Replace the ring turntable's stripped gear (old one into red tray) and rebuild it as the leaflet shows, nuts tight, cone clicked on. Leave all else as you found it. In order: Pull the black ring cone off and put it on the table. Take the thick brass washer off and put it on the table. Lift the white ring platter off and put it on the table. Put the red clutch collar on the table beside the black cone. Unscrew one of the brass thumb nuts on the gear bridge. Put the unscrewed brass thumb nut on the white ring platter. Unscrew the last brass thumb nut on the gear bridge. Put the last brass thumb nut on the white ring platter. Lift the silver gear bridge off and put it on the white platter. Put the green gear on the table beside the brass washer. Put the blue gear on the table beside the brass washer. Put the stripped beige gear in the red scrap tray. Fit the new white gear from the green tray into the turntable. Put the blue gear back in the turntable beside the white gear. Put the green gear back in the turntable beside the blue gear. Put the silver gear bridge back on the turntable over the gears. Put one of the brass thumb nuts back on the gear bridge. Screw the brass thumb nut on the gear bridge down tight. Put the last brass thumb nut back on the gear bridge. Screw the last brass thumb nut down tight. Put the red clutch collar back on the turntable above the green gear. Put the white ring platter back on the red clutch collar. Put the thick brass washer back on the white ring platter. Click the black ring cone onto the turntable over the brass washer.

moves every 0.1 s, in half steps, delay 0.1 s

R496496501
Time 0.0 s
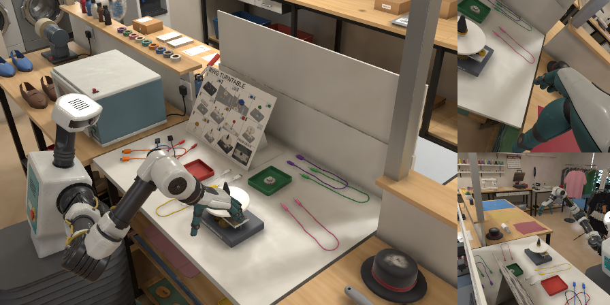C533 R483707486500600500586500552096t515488623i521606624m504606625r487607622l472604602e404712467

R496492501
R496484499e501492497
R493474498e501484496
R493464498501500497500e500474494
R496460500e496462495
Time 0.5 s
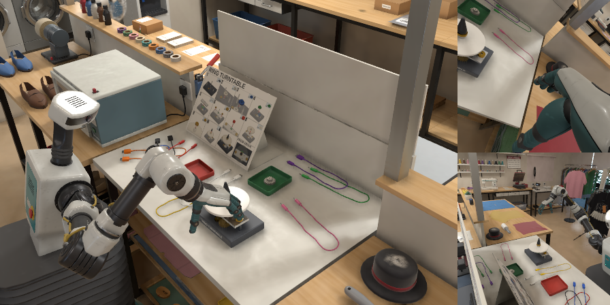C533 R483704486500600500586499552096t515488623i521606624m504606625r487607622l472604602e404709466

R496450501e489444498
R496442501e485428499
R496442501e487430499
R498446501e490438497
R498454501e496450495
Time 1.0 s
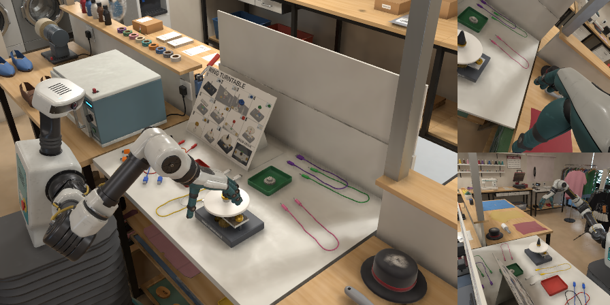C533 R482689486501600501585499552096t515488623i521606624m504606625r487607622l472604602e399689466

R498454501e494450496
R498456501e496454495
R499454503e494450496
R499452503e495448498
R497450503e493444498
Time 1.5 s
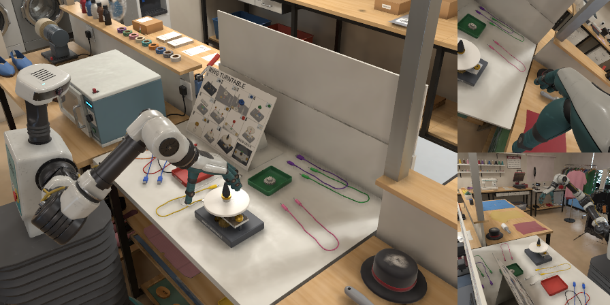C533 R482678486501600501586499552096t515488623i521606624m504606625r487607622l472604602e396675465

R499454503e495448498
R499458503e497454497
R501454502e496450500
R499454503e497450497
R499454503e497450499
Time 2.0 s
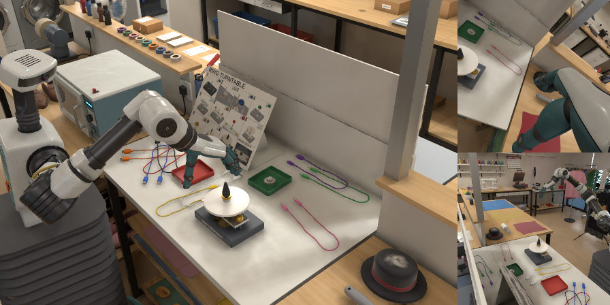C533 R482667486501600501586499552096t515488623i521606624m504606625r487607622l472604602e394660465

R500454504e498448501
R500454504e496446501
R500458504e498454501
R499462503e499460498
R501460502e500458500
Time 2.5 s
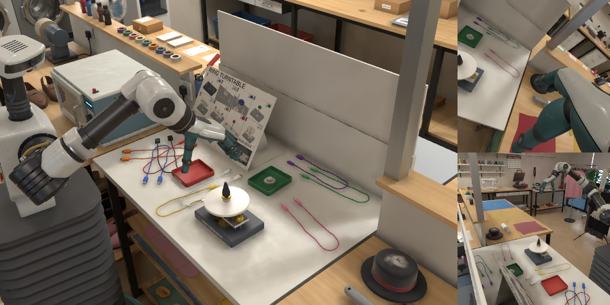C533 R482657486501600501585499552096t515488623i521606624m504606625r487607622l472604602e393649465

R501460502e500456500
R500462504498500501500e502458499
R500460504e502458499
R500456504e502454499
R501456504e502456499
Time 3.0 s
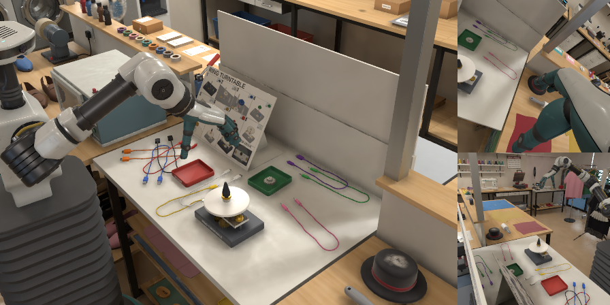C533 R483647486501600500585499552096t515488623i521606624m504606625r487607622l472604602e392637465

R501462504e504464494
R500472504e507478491
R500482504e506488493
Re506494498
hold
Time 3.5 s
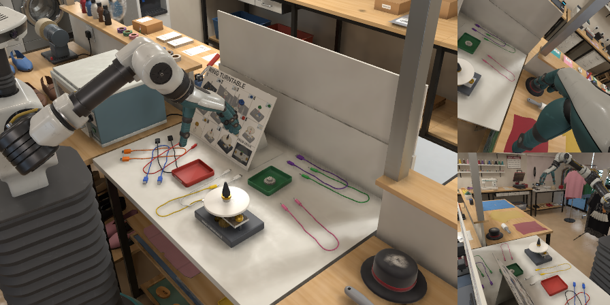C533 R483640486501600500585499552096t515488623i521606624m504606625r487607622l472604602e392628464

hold
hold
hold
E501501
E513514
R499496503 E538541
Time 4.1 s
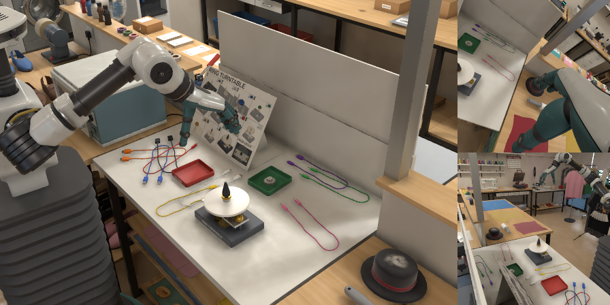C533 R483640486501600500585499552096t515488623i521606624m504606625r487607622l472604602e392628464

E567572
E585592
E584591
E562567
hold
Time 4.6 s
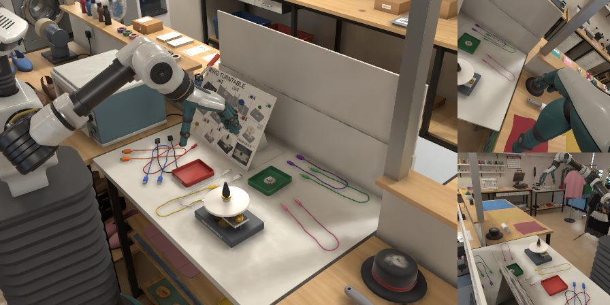C533 R483640486501600500585499552096t515488623i521606624m504606625r487607622l472604602e392628464

hold
hold
hold
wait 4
Ri501500500r500489501l500498501
Ri502500500m501500500r500458494l502476507
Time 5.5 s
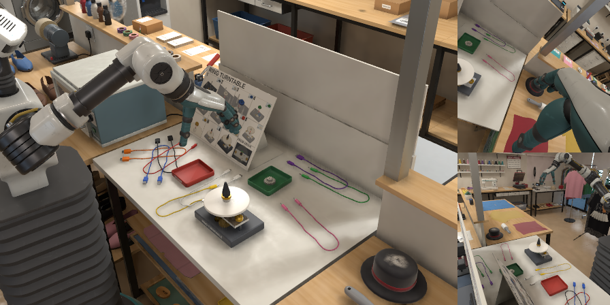C533 R483640486501600500585499552096t515488623i521606624m504606625r487604622l472604603e392628464

Ri502500500m502500500r502437467l506446496
Rm502500500r503449447l507439468
Rr502476456l505461455
Rl501489465
Rr500500496l500501483
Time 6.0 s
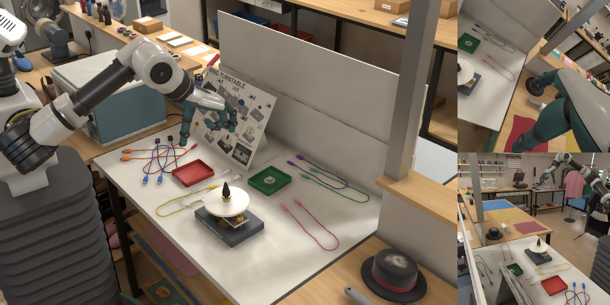C533 R483640486501600500585499552096t515488623i523606624m506606625r490539572l479538570e392628464

Rr500500498
R500498502r500501496l501500497
R502504502500500502500
R504512502r500500498
R506522504498498504500r500500499
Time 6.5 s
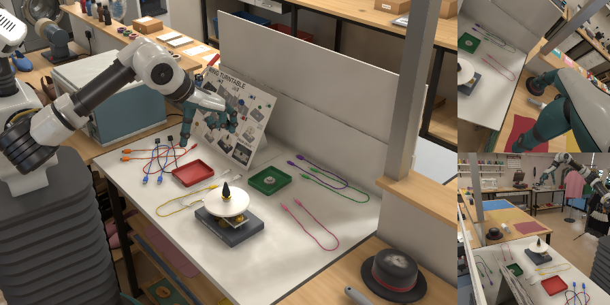C533 R483641486500600500586500552096t515488623i523606624m506606625r490540567l479539560e393628464

R510532505498498504500
R512542505498498506500
R516552505498498506500
R517560509495496508500
R517568513495494508500
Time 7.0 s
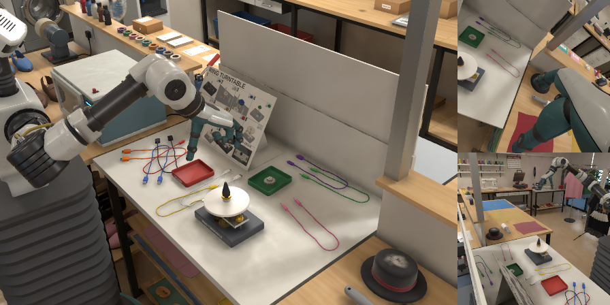C533 R486652486495600499584505553096t515488623i523606624m506606625r490540566l479539560e397636462

R519574519495494508500
R518578525496494506500
R518582529496494506500
R519584537496494506500
R519586545496492506500e539580515
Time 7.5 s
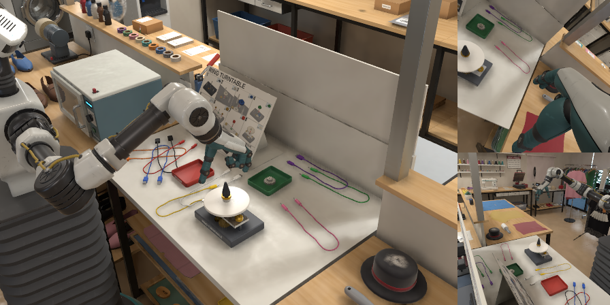C533 R491673492489599495581512558096t515488623i523606624m506606625r490540566l479539560e406653462

R516582553496492504500e541590521
R514578561496492502500e540596529
R511576567496492500500e538594535
R511572573498492498500e533592542
R506564577498494498500
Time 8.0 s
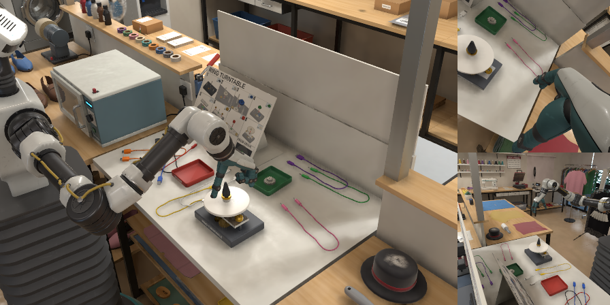C533 R496695506488599490576516563096t515488623i523606624m506606625r490540566l479539560e416676468

R504556581500494496500
R500548584500496496500
R498542586502496496500
R494534586502496494500
R492528584502498494500
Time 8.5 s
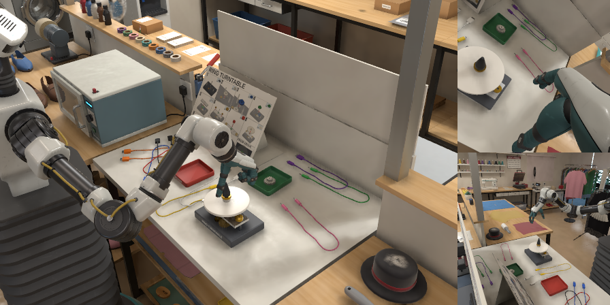C533 R497709528491599491574513566096t515488623i523606624m506606625r490540566l479539560e424698483

R488520579504500494500
R487514575504500494500
R485510569505500492500
R485506563506500494500
R484502557506500496500
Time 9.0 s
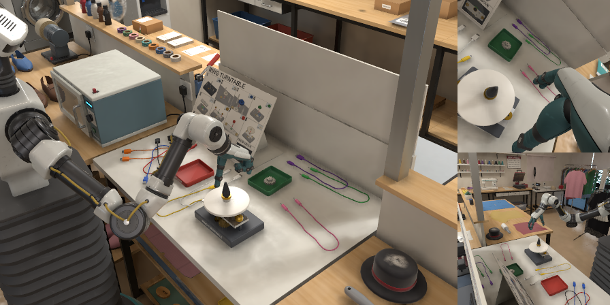C533 R494714547497600495574506567096t515488623i523606624m506606625r490540566l479539560e425713500

R484498549504502496500
R485496543504502496500
R487496535504502496500
R490496527
R491496519502500498500
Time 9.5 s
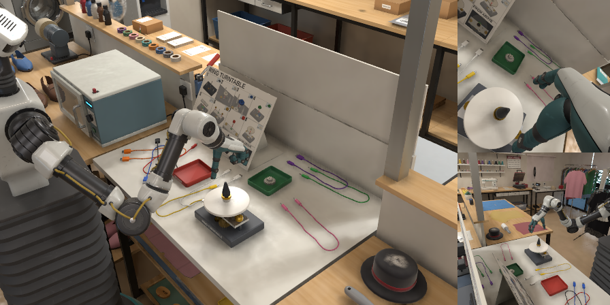C533 R492714559499600499575501566096t515488623i523606624m506606625r490540566l479539560e425720512

R493496512
hold
hold
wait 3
R496492502
hold
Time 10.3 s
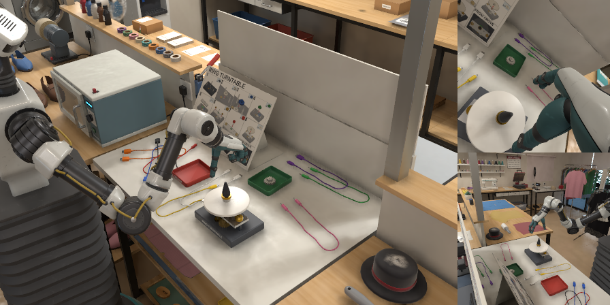C533 R491714560500600500575500566096t515488623i523606624m506606625r490540566l479539560e424721515

hold
R496496502
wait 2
R494496504t500509501i500488501m500491500
R492498503t500512501i500485501m500488500
R490500503t500513501i501487500m500488500
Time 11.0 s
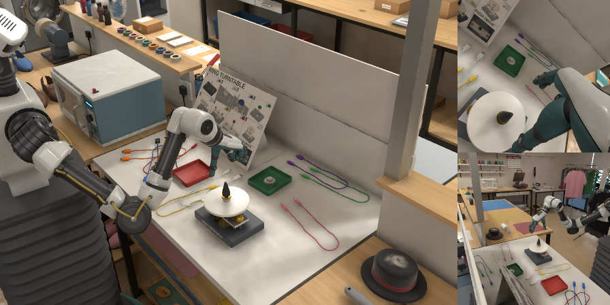C533 R490714561500600500575500566096t515490624i523602625m506604625r490540566l479539560e425721515

R490502503t500512500i501489500m500488500
R492506503t500513500i500488500m500488500
R494512504t500512500i500488500m500488500
R496516502t500512500i500488500m500488500
R496518502500502500500t500511500i500493500m500488500
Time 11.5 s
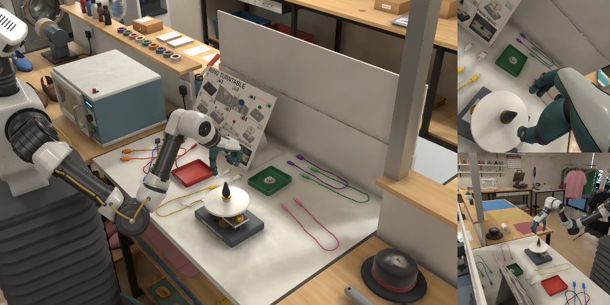C533 R489716561500600500575500566056t515511624i524580625m506584625r490540566l479539560e423723515

R496518502t500509500i500495500m500493500
R496518504t500502500i500496500m500495500
R496516502t500503500i500497500m500497500
R498514502t500503499m500497499
R498512502t501514497i499494499m500493498r500500498l500500498
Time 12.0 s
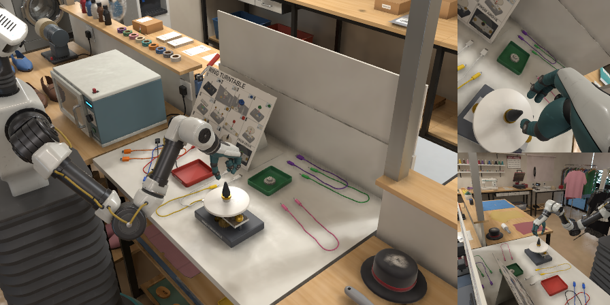C533 R489721561500600500576500565035t515521624i524571625m506572625r490540566l479539560e420726514

R496510502t500503500i500498500m500498500r500500499l500500499
R496506500t500498501i500501500m500501501r500501500l500500501
R498504500r500500501l500500501
Rr500500501
hold
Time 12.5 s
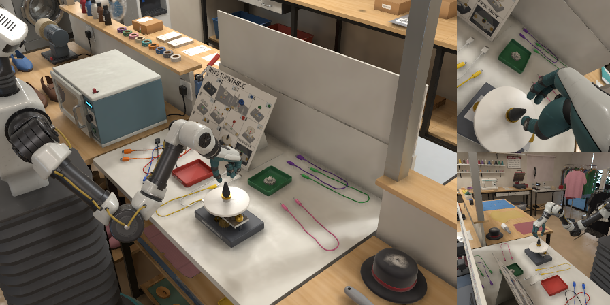C533 R489725561500600500576500565030t515524624i524570625m506570625r490540566l478539560e419727513

Rt500499500
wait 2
R496516502
R496536502
R498552502
R498552502500500498500t500505500i500495500m500495500
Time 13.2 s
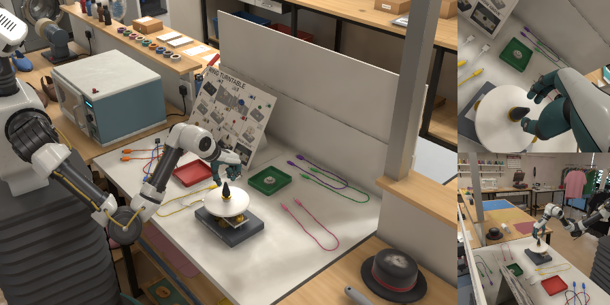C533 R489729561500600500576500565032t515523624i524570625m506570625r490540566l478539560e417729513

R498546502
R496532500t500505500i500495500m500495500
R498514500t500505500i500495500m500495500
R498504502t500499500i500495500m500495500
Rt500499500i500497500m500494500
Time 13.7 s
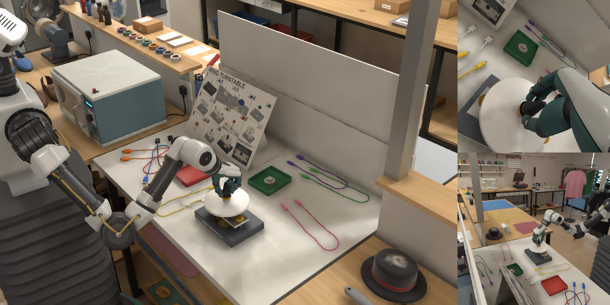C533 R489739561500600500576500565021t515528625i524564625m506564626r490540566l478539560e411732512

Rt500506498m500498498
Rt501516496i499496498m500496497r500500497l501500498
Rt502523493i499492497m500493496
Rt502520494i499493497r500500497l501500497
R498486502i499492497m500492497r500500497l501500497
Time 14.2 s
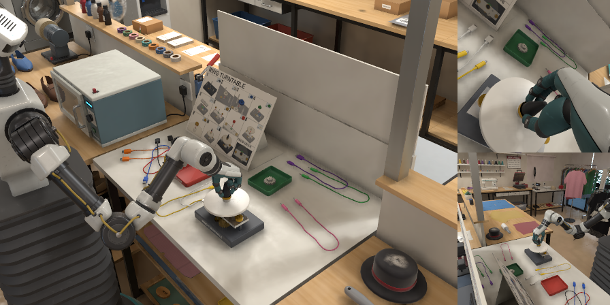C533 R489739561500600500576500565018t515530624i524562625m506562625r490540564l479539558e411733512

R498466502t502519494i498491497r500500497
R505452520t502520494i498490497m499490496r500500497l500500498
R512456551500504500500t502520493r500500497l500500498
R520470582500508500500t502521493l500500498
R525482598500512500500m500490496r500501497l500501498
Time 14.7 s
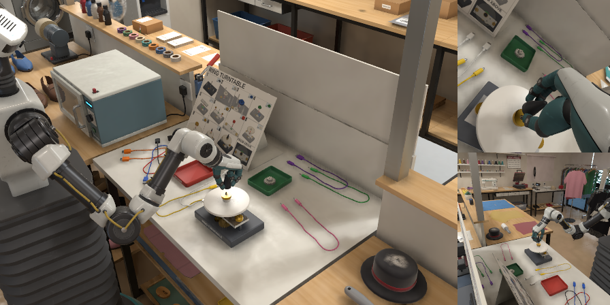C533 R491732567500600500577500564017t515530624i524563625m506562625r490540560l479539554e416732528

R525498604500512500500
R523510600498514500500
R521530592498516498500r500501499l500501499
R518554580500516498500
R513578563500514498500
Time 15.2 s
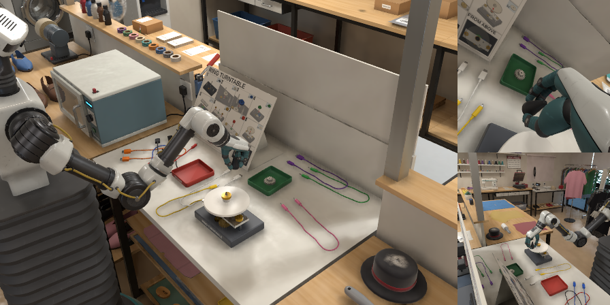C533 R497733591500600500583500555017t515530624i524563625m506562625r490541557l478540552e415728554

R509590543500514498500r499501499l500501499
R504600526500512498500
R501602514500512498500
R500588506r500502499
R498568502500504498500
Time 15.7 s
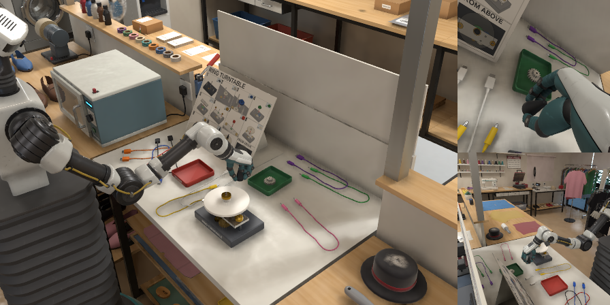C533 R500757601500600500589500545017t515530624i524563625m506562625r490542556l478542551e408731561

R498546500
R496530500
R496516500
hold
hold
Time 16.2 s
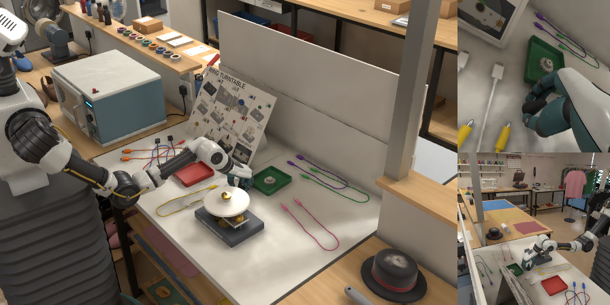C533 R500769602500600500590499544017t515530624i524563625m506562625r490543555l478542551e405733560

Rt501515495i499492497m500492497
R498496500t500505499i500497499m500497499
Rt500499500i500501500m500501500
Rt500497500i500503500m500503500
Rt500495500i500505500m500505500
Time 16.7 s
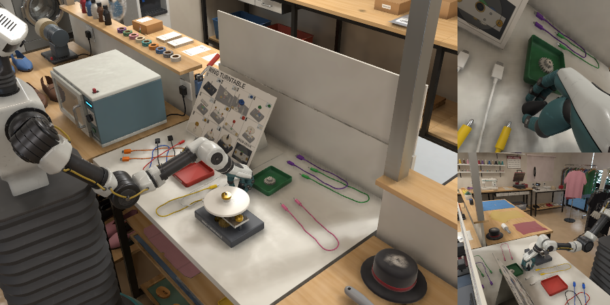C533 R500769602501600500590499544020t515529624i524564625m506564626r490543555l478542551e405733560

Rt500492500i499509500m500509500r500498504l501498504
Rt500491500i500507500l500499503
Rt500493500i500504500m500504500r500498507l501498506
R498482502t500499500l500499503
R498462502t500500501i500501500m500501500r500500502l500500503
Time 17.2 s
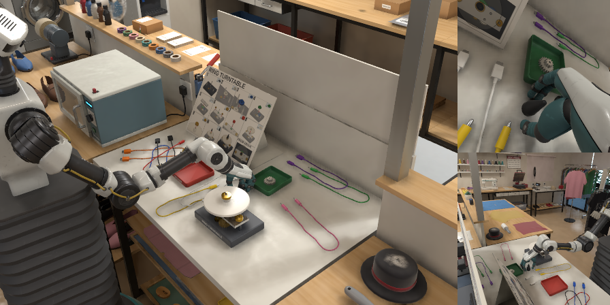C533 R500769602500600500590499544039t515519624i524573625m506573625r490541561l478540556e405733560

R498442502t500501500i500502500m500502500r500500502l500500502
R496434502r500500502l501499502
R496422500l501499502
R496410496498496502500t500499500r500500502
R495400484500490500500
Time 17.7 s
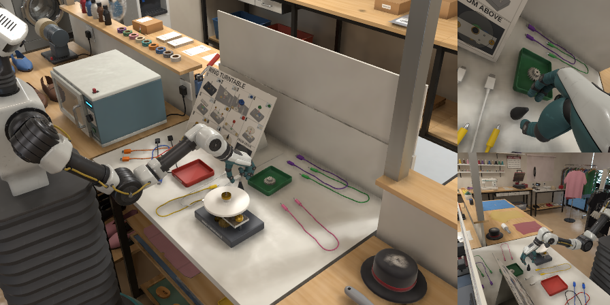C533 R499753602501600501590499544040t515520624i524574625m506574625r490541565l479539559e407731562

R490402467500486500500r500499501
R482414445500486500500
R477430424500484502500
R472456410500482502500
R471478402500482502500
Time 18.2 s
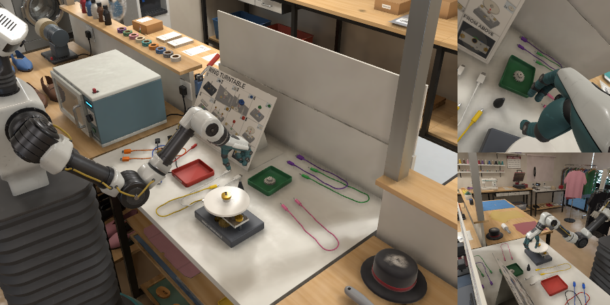C533 R496732588501600501584499555040t515519624i524575625m506575625r490540566l479539559e414729554

R469492396500484500500
R469500398500486500500
R472510414500490502500
R478520442500494502500
R486518471500496502500
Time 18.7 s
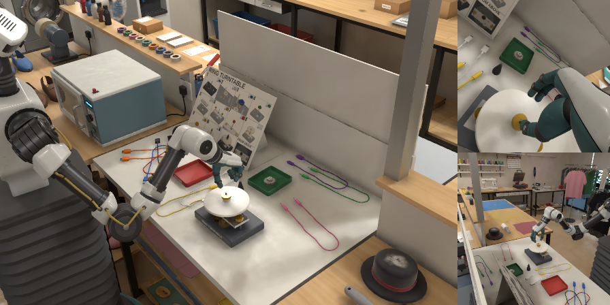C533 R490733564501600500576499565040t515519624i524575625m506575625r490540566l479539559e415731520

hold
hold
R500498502
hold
hold
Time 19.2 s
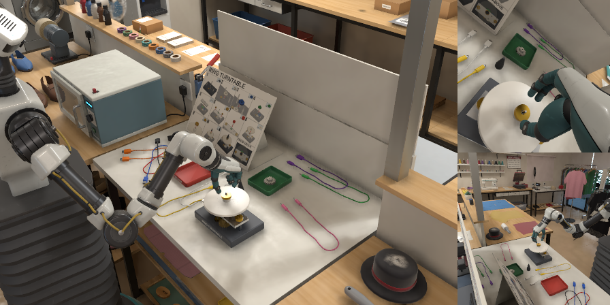C533 R489735562500600500576500566040t515519624i524575625m506575625r490540566l479539559e414731512

hold
R498496500
R498498500
hold
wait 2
R498514502
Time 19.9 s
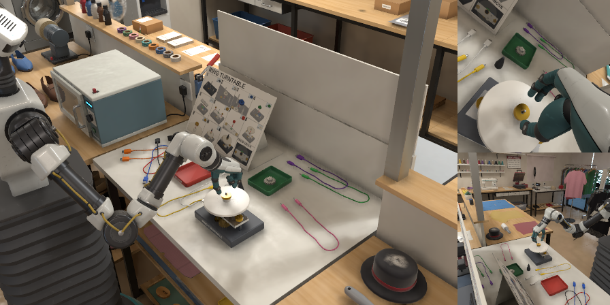C533 R489735561500600500576500566040t515519624i524575625m506575625r490540566l479539559e414731512

R498530502t500505500i500496500m500495500
R496534500
R496526500t500505500i500496500m500495500
R498516502t500504500i500496500m500495500
Rt500504500i500496500m500495500
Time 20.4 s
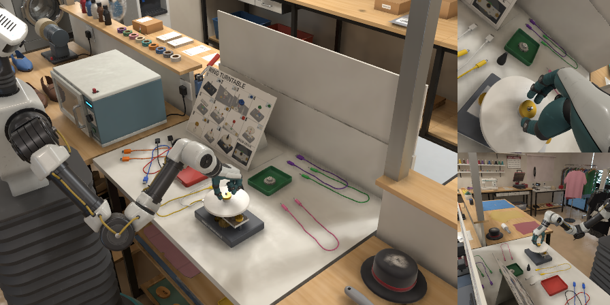C533 R489741561500600500576500566031t515524624i524571625m506570625r490540566l479539559e411733511

Rt500504500i500496500m500495500
Rt500499500i500496500m500499500
Ri500496500
Rt500505499i500499500m500497499
Rt501512497i499498499m500495498r500501498l500501499
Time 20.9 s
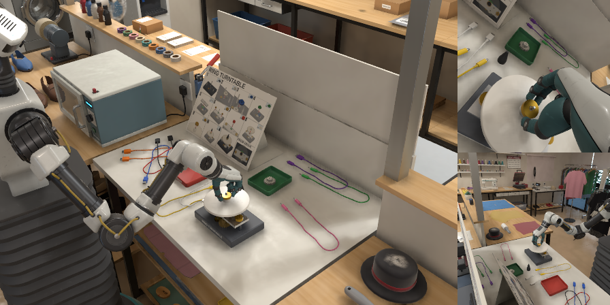C533 R489743561500600500576500566027t515524625i524566625m506566626r490540566l479539559e410733511

R498486500t501512498i499499499r500500497l501500497
R498468500t501511498i499497499m500495498r500500497
R498450502500502500500i499495499m500494498r500500497l501501497
R498440502500508500500r500500497l501500497
R486444495500526500500r500500497l500500498
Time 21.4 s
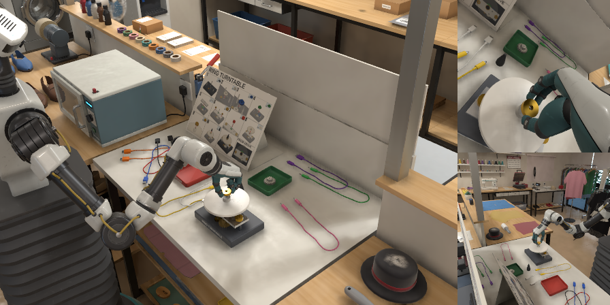C533 R489738561500600500576500565024t516527624i524567625m506566625r490540562l479539556e412732511

R467458484498550500500t500511498r500500497l500500498
R446476470498566500500t500512497m500494498r500501497l500500498
R427486457500570500500t500513496i500494498m500493497l500501498
R418500448500566500500t500514496i499493498r500501498
R414514446498560500500m500492497l500501499
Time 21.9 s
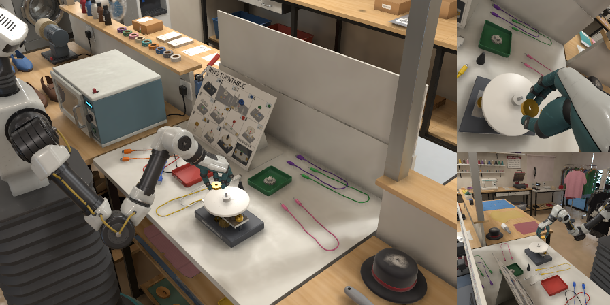C533 R477729554500600501598499522024t515527624i524566625m506565625r490541558l479540552e405737515

R423538452498552502500r499501499l500501499
R436564463498544502500
R454586475498536502500
R467596484498532500500r500501499l500501499
R481600489498526500500
